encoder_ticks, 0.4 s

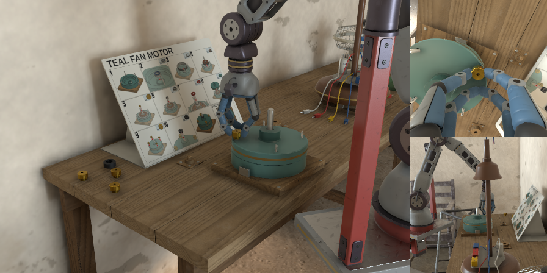R joints -34 17 120 0 42 -20, 687 249 109, 0 0 -100, 59 81 0, 17, tips 18 -17 147, 18 16 147, -18 6 142, -18 -5 142. Torso joints 298. Base. Camera -348 608 530, 90 -23 -38, -26 -97 0
1664,2247,3416,2048,2527,1817,17,18,-17,147,18,16,147,-18,6,142,-18,-5,142,298,0,0,2048

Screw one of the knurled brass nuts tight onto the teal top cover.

1661,2226,3449,2049,2511,2457,2,18,2,139,18,-8,136,-18,-5,137,-18,6,137,298,0,0,2048
